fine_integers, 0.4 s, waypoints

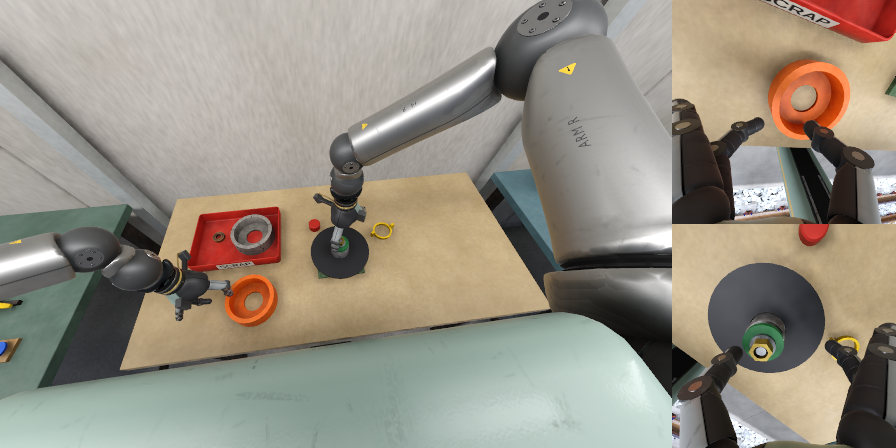R 485 -81 149, 1 -1 -100, 84 -54 1, 97, tips 0 -59 145, 23 100 132, 0 56 147, -23 103 129. L 346 293 113, 3 -21 -98, 17 -96 22, 45, tips 0 32 145, 23 -99 132, 0 -31 146, -23 -103 129. Base. Head -7 56. Camera 125 -8 745, 55 -7 -83, -13 -99 0
48489,-8059,14938,27457,15079,76,9667,0,-5854,14468,2303,9978,13169,0,5582,14680,-2303,10261,12914,34594,29341,11304,29128,2522,181,4537,0,3226,14485,2303,-9932,13209,0,-3081,14628,-2303,-10253,12905,0,0,0,-1304,9791

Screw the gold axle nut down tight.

47691,-7451,14982,29280,11183,73,8828,0,-5271,14466,2303,10325,12831,0,5132,14680,-2303,10254,12921,34601,29409,11279,29119,2528,178,4620,0,3302,14475,2303,-10318,12826,0,-3142,14620,-2303,-10240,12920,-6,-19,3,-1317,9774
